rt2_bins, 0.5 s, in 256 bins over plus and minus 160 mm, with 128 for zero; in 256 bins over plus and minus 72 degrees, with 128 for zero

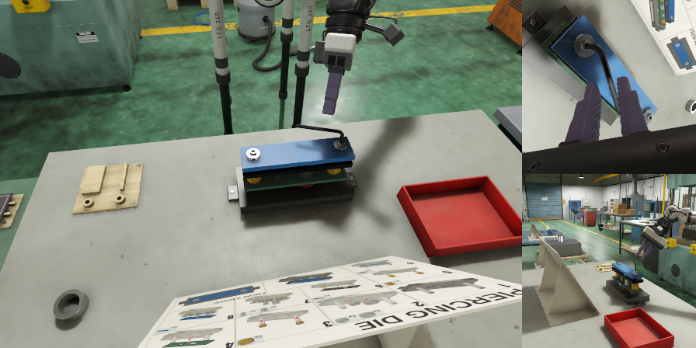R 733 32 198, 54 -22 -81, 71 -39 58, 18. Base. Camera 1161 -161 568, -61 9 -78, 15 99 -1

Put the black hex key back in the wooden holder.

0 126 127 115 111 94 130 213 128 128 128
